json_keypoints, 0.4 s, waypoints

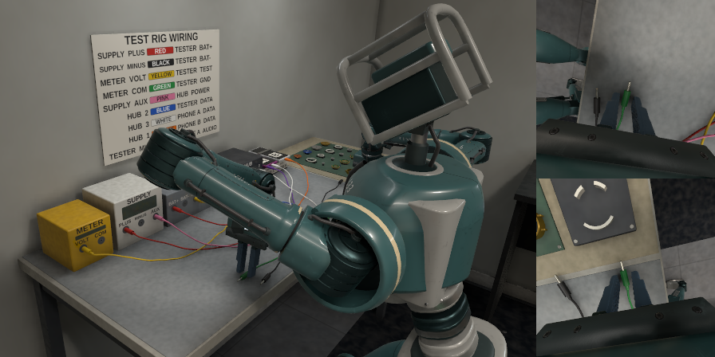R 334 -569 20, 1 -16 -99, -100 1 -1, 21. L 342 88 21, -1 17 -99, 100 3 0, 21. Base. Camera -198 774 611, 54 -75 -38, -80 -60 4
{"right": {"points": [333.2, -549.2, 138.1, 354.9, -568.8, 19.9, 313.9, -568.6, 19.5]}, "left": {"points": [343.5, 67.5, 139.0, 363.0, 88.3, 20.6, 322.0, 87.1, 20.8]}, "base": [0.0, 0.0, 0.000]}

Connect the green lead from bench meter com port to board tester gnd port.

{"right": {"points": [333.9, -549.4, 128.2, 355.8, -569.0, 10.1, 314.8, -568.8, 9.6]}, "left": {"points": [343.6, 67.4, 129.1, 363.3, 88.1, 10.7, 322.3, 87.0, 10.8]}, "base": [0.1, 0.1, 0.000]}
